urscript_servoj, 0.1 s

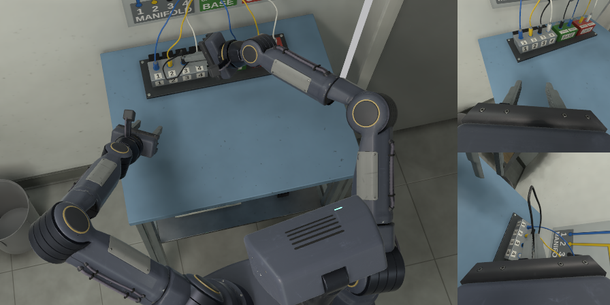R joints 1 61 38 60 -21 33 71, 690 89 184, 41 69 -60, 58 31 75, 3. L joints 39 33 31 109 25 4 101, 566 232 91, 65 -37 -67, -49 -87 1, 50. Torso joints 528. Base. Camera -171 176 1543, 39 -9 -92, -21 -98 0
servoj([0.0104, 1.0726, 0.6631, 1.0519, -0.3663, 0.5767, 1.2360]) # right
rq_move(249) # right
servoj([0.6893, 0.5794, 0.5462, 1.9069, 0.4418, 0.0779, 1.7585]) # left
rq_move(139) # left
set_torso([0.528])
set_base([0.000, 0.000, 0.0000])

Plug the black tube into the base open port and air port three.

servoj([0.0111, 1.0612, 0.6420, 1.1044, -0.4159, 0.5469, 1.1706]) # right
rq_move(255) # right
servoj([0.8630, 0.5894, 0.7089, 1.9353, 0.4328, 0.0682, 1.6982]) # left
set_base([0.000, 0.000, 0.0005])
